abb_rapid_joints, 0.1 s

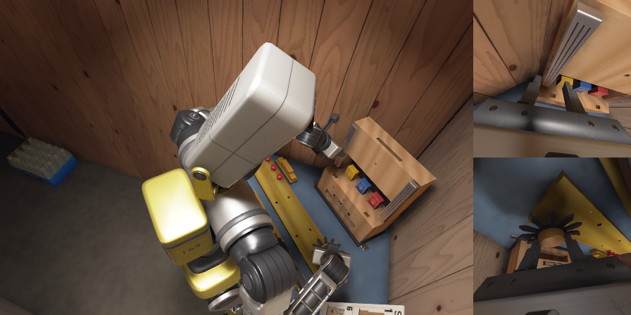R joints -16 22 -5 124 33 -71 -32, 361 -184 58, 46 35 -82, -72 68 -11, 47. L joints 61 26 -66 112 24 -90 -109, 530 62 266, 74 -5 -67, 0 -100 7, 44. Torso joints 474. Base. Camera -68 -329 1018, 27 55 -79, 89 -45 -1
T_ROB_R: MoveAbsJ [-16.3,22.0,-5.1,123.8,32.8,-70.7,-32.4], vmax, fine, tool0;
T_ROB_R: g_MoveTo 47.3;
T_ROB_L: MoveAbsJ [61.2,26.1,-66.2,111.8,23.8,-90.1,-108.9], vmax, fine, tool0;
T_ROB_L: g_MoveTo 43.5;
Set_torso [473.9];
Set_base [0.0,0.0,0.0];

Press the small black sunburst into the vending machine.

T_ROB_R: MoveAbsJ [-14.6,23.1,-7.8,125.7,29.0,-70.5,-36.5], vmax, fine, tool0;
T_ROB_R: g_MoveTo 37.6;
T_ROB_L: MoveAbsJ [58.5,26.4,-63.4,113.5,26.2,-91.9,-103.7], vmax, fine, tool0;
Set_base [-0.1,0.0,0.0];
